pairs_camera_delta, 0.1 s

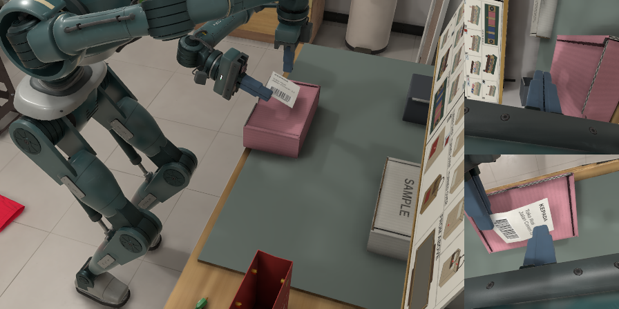R 131 -207 1277, 0 74 67, 33 -63 70, 0. L 77 -138 1247, 84 51 -19, -22 63 74, 0. Base. Camera 851, 0 -75 -67

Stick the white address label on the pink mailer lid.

R: position x=+1 y=+16 z=+11 rotation rx=+0.1 ry=+0.0 rz=+0.1 grip=+1 | L: position x=+1 y=+11 z=+6 rotation rx=+0.0 ry=+0.6 rz=+0.5 | base forward=+0 left=+0 turn_left=+0.0
